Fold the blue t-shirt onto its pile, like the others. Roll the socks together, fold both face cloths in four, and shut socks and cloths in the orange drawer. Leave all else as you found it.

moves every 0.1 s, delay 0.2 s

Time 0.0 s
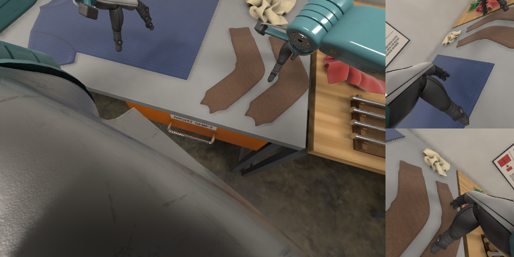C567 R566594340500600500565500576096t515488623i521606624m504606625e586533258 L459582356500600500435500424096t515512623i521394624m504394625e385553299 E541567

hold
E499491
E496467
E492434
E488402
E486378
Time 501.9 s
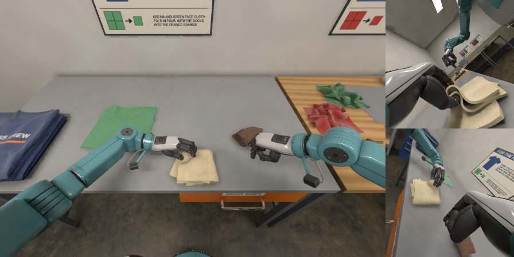C548 R551615322484598513425479562000t521544580i517547624m506544574e627567251 L496630331570572497429570503027t515475625i521433625m504432625e418593276 E500549

L499501502500500501500t500495500i500505500m500505500
L498501502t500495500i500505500m500505500
L498501502500500501500t500495500i500505500m500505500
L498501502500500501500t500495500i500505500m500506500
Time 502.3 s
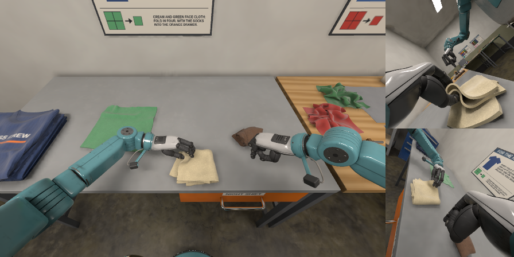C548 R551615322484598513425479562000t521544580i517547624m506544574e627567251 L496630332569572497428569504016t515469625i521439625m504439626e418593277 E500549

L499501502500500501500t500495500i500506500m500506500
L499501502500500501500t500494500i500506500m500506500
L499500502500500501500t500493499i500507499m500506499
L498499502500500501500t500492499i500508498m500507499
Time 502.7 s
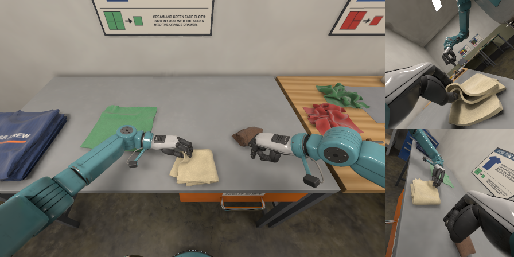C548 R551615322484598513425479562000t521544580i517547624m506544574e627567251 L495631333568573497427568503006t515465625i521444626m504445626e418592277 E500549

L499499502500500501500t500494499i500506499m500503499
L500499501500500501500t502479493i499513495m501507496
Lt504464484i497523490m501512493
Lt506455476i496529485m502516491
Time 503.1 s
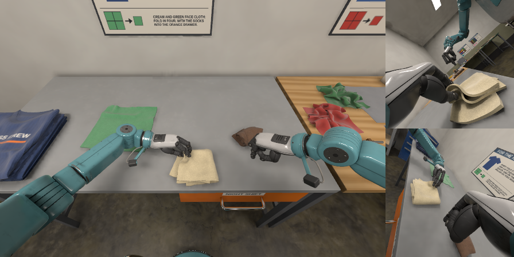C548 R551615322484598513425479562000t521544580i517547624m506544574e627567251 L494630334567574497426567503004t515466626i522447626m503448627e418592278 E500549

hold
Lt506455476i496528485
hold
hold
R505501494500501500500 L500497500500500501500i496529484m504515491
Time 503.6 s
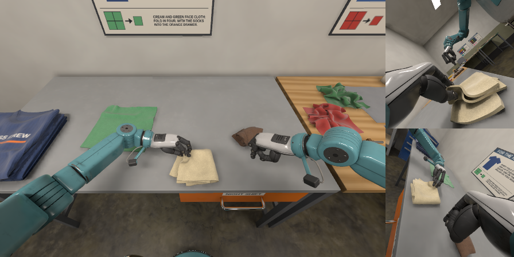C548 R551615322484598513425479562000t521544580i517547624m506544574e627567251 L494630334567574497426567503000t515464626i522448626m502449626e418592278 E500549

R510502488500502500500 L501495500500500502500
R514503483500502500500 L502492501501500504500
R517504480500502500500 L503490501501499505500
R517503479500502500500 L504488502500499505500
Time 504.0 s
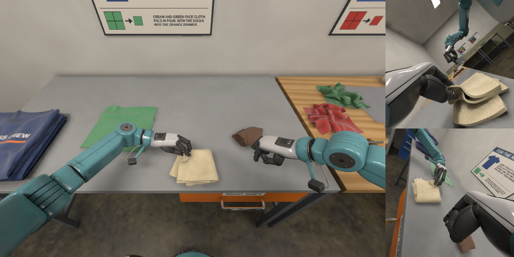C548 R554616319485598514426479564000t521544580i517547624m506544574e629565248 L495629334565576497424565503000t515464626i522448626m502449626e417591278 E500549

R515503481500503500500 L505488501500499504500
R513503484499503500500 L506487501500500504500
R510502487499502501500 L506488502500500505500
R507501491500502500500 L507487503500499505500
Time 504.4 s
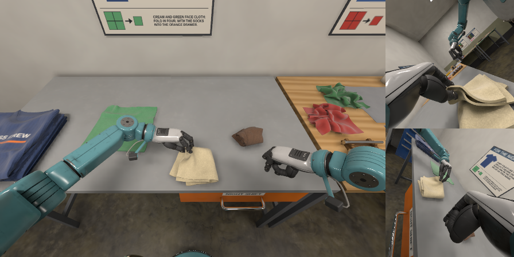C548 R561617310485598514428479567000t521544580i517547624m506544574e634553240 L497624335559581498419559503000t515464626i522449626m502449626e414589280 E500549

R504501494500502500500 L508487503501499505500
R502501497 L510486503501499506500e498487511
L512486502500499507500
L514485503500499508500
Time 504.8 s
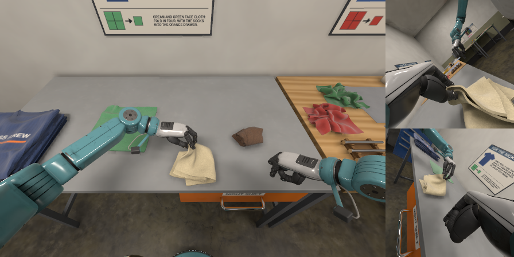C548 R563618307485598515430479569000t521544580i517547624m506544574e635549238 L499619336554584499416554502000t515464626i522449626m502449626e414586282 E500549

L516485504500499509500
L517484504500499509500
L517485504500499508500
L517485504501499508500
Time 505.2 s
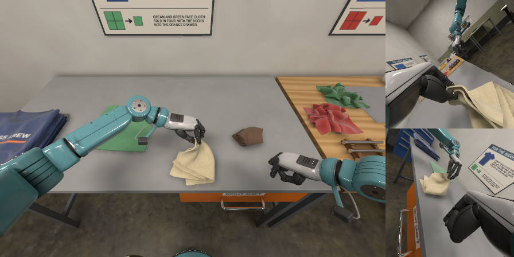C548 R563618307485598514430479569000t521544580i517547624m506544574e635549238 L506612337541591499409541501000t515464626i522449626m502449626e416578289 E500549

L517485504501499508500
L516485504500499507500
L515485504500500507500
L515485504500500507500
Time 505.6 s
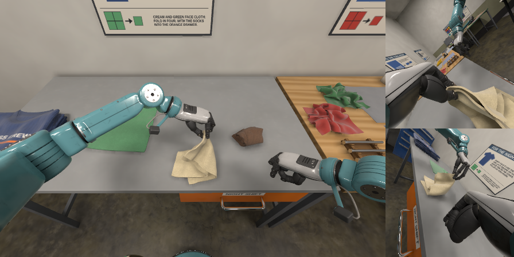C548 R563618307485598514430479569000t521544580i517547624m506544574e635549238 L513606339531595500405531499000t515464626i522449626m502449626e421571295 E500549

L515485504500500506500m503515492
L512489503500500505500
L508492502500500504500
L504496501t506454475m501515491
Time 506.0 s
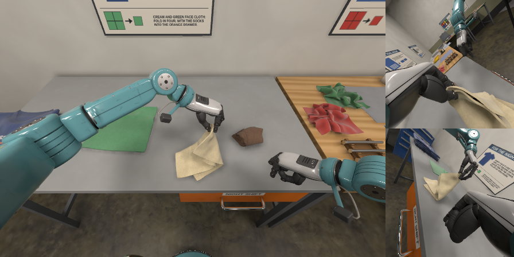C548 R563618307485598514430479569000t521544580i517547624m506544574e635549238 L518600341522597500403522500000t515464626i522449626m504450626e428565300 E500549

L501498501
hold
hold
hold
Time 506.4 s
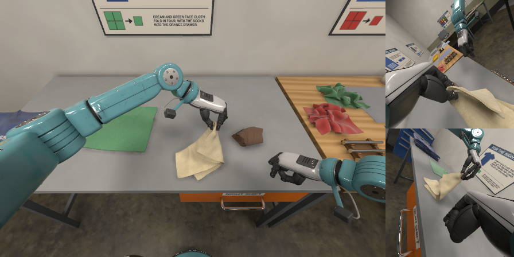C548 R563618307485598514430479569000t521544580i517547624m506544574e635549238 L519599341521598500402521500000t515464626i522449626m504450626e430563301 E500549

hold
hold
hold
hold
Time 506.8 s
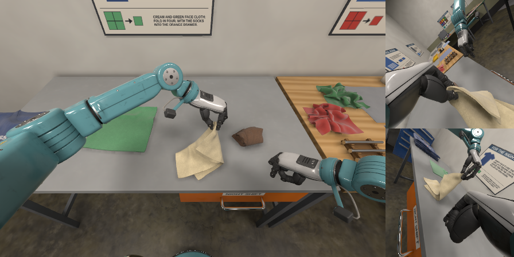C548 R563618307485598514430479569000t521544580i517547624m506544574e635549238 L519599341521598500402521500000t515464626i522449626m504450626e430563301 E500549

hold
hold
hold
hold
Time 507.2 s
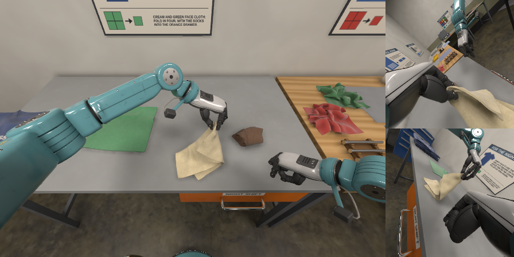C548 R563618307485598514430479569000t521544580i517547624m506544574e635549238 L519599341521598500402521500000t515464626i522449626m504450626e430563301 E500549

hold
hold
hold
hold
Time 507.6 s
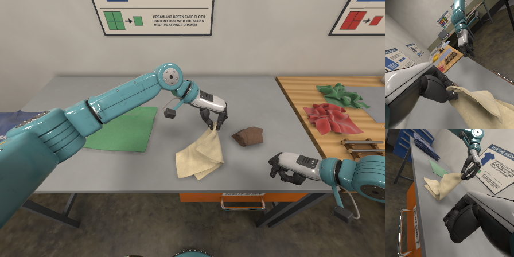C548 R563618307485598514430479569000t521544580i517547624m506544574e635549238 L519599341521598500402521500000t515464626i522449626m504450626e430563301 E500549

hold
hold
L499495500
L497489499
L495483499
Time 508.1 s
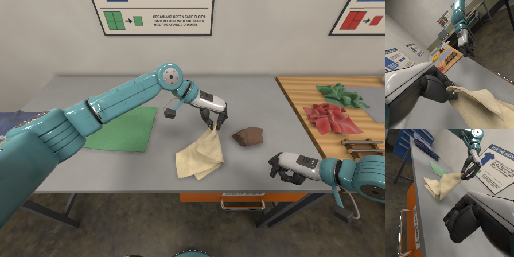C548 R563618307485598514430479569000t521544580i517547624m506544574e635549238 L519599341521598500402521500000t515464626i522449626m504450626e430563301 E500549

L493479498e491488503
L492477498e490486503
L491478498
L490479499
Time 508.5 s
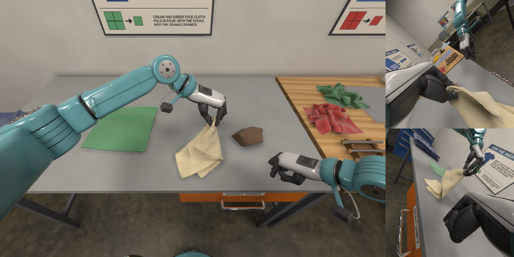C548 R563618307485598514430479569000t521544580i517547624m506544574e635548238 L517591340521598500402521500000t515464626i522449626m504450626e426558302 E500549

L490480498
L489480499
L488480498
L486481498
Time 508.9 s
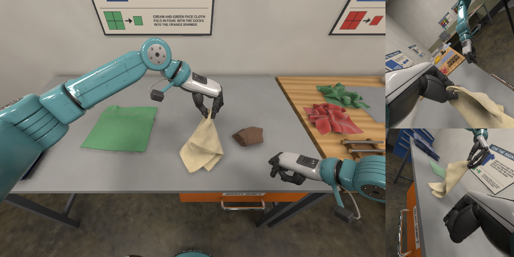C548 R563618307485598514430479569000t521544580i517547624m506544574e635548238 L513583340521598500402521499000t515464626i522449626m504450626e423555302 E500549

L485481498
L485482499
L485483499
L487487498
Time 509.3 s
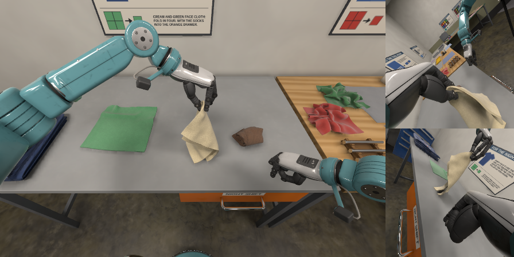C548 R563618307485598514430479569000t521544580i517547624m506544574e635548238 L507574339521598500402521499000t515464626i522449626m504450626e418551301 E500549

L490491499
L495495500
hold
hold
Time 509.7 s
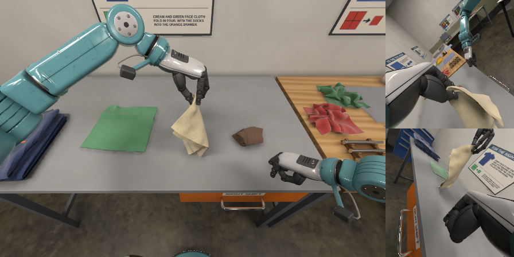C548 R563618307485598514430479569000t521544580i517547624m506544574e635548238 L502569339521598500402521500000t515464626i522449626m504450626e415549300 E500549

hold
hold
hold
hold
